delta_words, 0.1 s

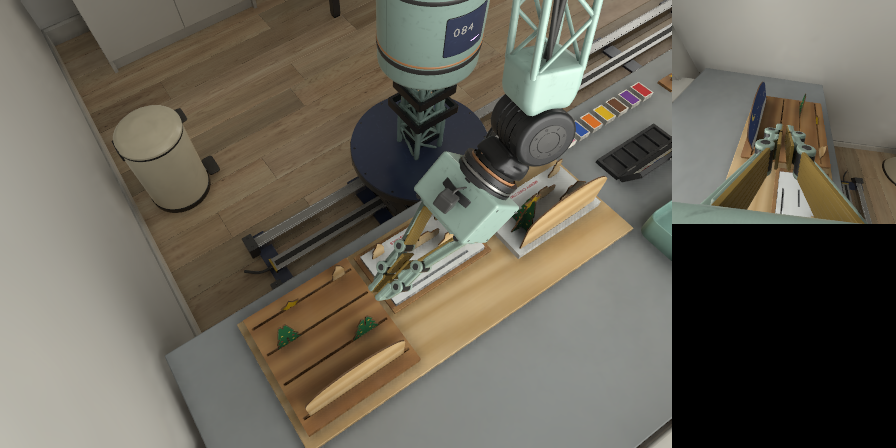R 18 794 346, -61 70 -37, -53 -1 85, 6. Camera 965, -7 86 51, 100 8 0

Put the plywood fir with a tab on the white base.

R left 16 down 13 near 16 tipnear 1 ccw 1 open 2
